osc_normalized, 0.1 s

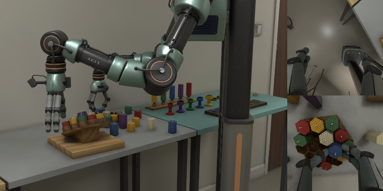R 479 -405 76, 0 0 -100, 77 64 0, 30, tips 0 -23 145, 12 23 146, -12 24 146. L 497 410 249, 0 0 -100, 0 -100 0, 126, tips 0 75 145, 12 -74 147, -12 -74 147. Base. Camera 206 1664 608, 3 -98 -22, -100 -3 1

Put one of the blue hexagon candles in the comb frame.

[-0.003, 0.001, -0.014, 0.000, 0.000, 0.000, 0.77, 0.000, 0.000, 0.000, 0.000, 0.000, 0.000, 0.000, 0.000, 0.000, 0.000, 0.000, 0.000, 0.000, 0.000, 0.000, -1.00, 0.000, 0.000, 0.000, 0.000, 0.000, 0.000, 0.000, 0.000, 0.000, 0.000, 0.000, 0.000]
